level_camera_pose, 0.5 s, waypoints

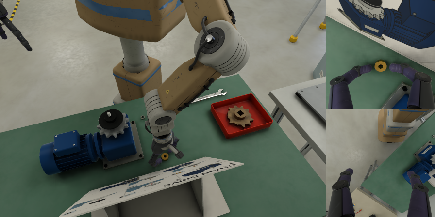R -526 378 629, 0 100 0, 84 0 -55, 126, tips 0 -74 146, 0 74 147. L -34 712 350, 0 100 1, -70 1 -71, 37, tips 0 27 130, 0 -26 130. Base. Camera 718, -4 77 63, 100 6 0
R368595407500600500584500445126t500500500i500500500 L491678338500600501430501429037t500500500i500500500 B500500500

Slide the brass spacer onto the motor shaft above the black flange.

L491680338500600501430500429027t500496500i500506500
